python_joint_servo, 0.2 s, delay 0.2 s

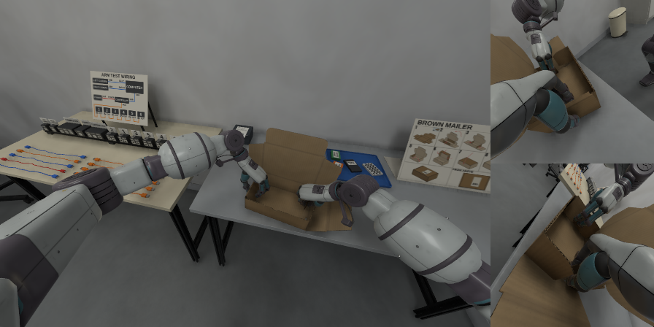R joints 62 45 -51 105 61 -52 -38, 709 -129 26, 34 -5 -94, 25 97 3, 0, tips 22 46 153, 29 65 154, 6 64 153. L joints 80 39 -66 88 93 -72 -59, 702 108 45, 0 5 -100, 14 99 5, 24, tips 22 -40 152, 30 -83 155, 6 -85 154. Torso joints 468. Base. Camera 202 20 655, 73 18 -66, 24 -97 0
right.servo_j([1.074, 0.788, -0.898, 1.833, 1.067, -0.905, -0.661])
right.gripper.move(0.000)
right.move_thumb(0.022, 0.046, 0.153)
right.move_index(0.029, 0.065, 0.154)
right.move_middle(0.006, 0.064, 0.153)
left.servo_j([1.405, 0.680, -1.148, 1.535, 1.629, -1.256, -1.037])
left.gripper.move(0.024)
left.move_thumb(0.022, -0.040, 0.152)
left.move_index(0.030, -0.083, 0.155)
left.move_middle(0.006, -0.085, 0.154)
torso.move(0.468)
base.move(0.000, 0.000, 0.000)

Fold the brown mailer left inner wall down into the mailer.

right.servo_j([1.070, 0.781, -0.908, 1.813, 1.067, -0.903, -0.677])
right.gripper.move(0.001)
right.move_thumb(0.023, 0.064, 0.148)
right.move_index(0.029, 0.055, 0.150)
right.move_middle(0.007, 0.062, 0.152)
left.servo_j([1.405, 0.679, -1.146, 1.522, 1.633, -1.259, -1.049])
left.gripper.move(0.003)
left.move_thumb(0.022, -0.046, 0.151)
left.move_index(0.030, -0.076, 0.153)
left.move_middle(0.006, -0.083, 0.154)
